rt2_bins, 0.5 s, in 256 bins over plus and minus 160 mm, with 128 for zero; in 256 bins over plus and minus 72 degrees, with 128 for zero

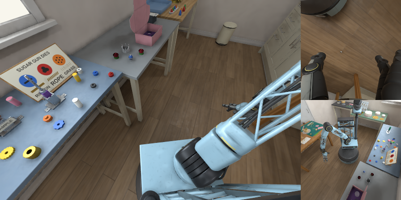R 318 -474 534, 0 0 -100, 100 0 0, 152, tips 0 -89 176, 30 125 157, 0 87 179, -30 125 157. Base. Camera 13 195 1307, 58 -7 -81, -11 -99 0

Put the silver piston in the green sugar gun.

0 113 100 85 127 128 121 56 128 139 128 128 128 128 128 115 128 128 128 128 128 128 128
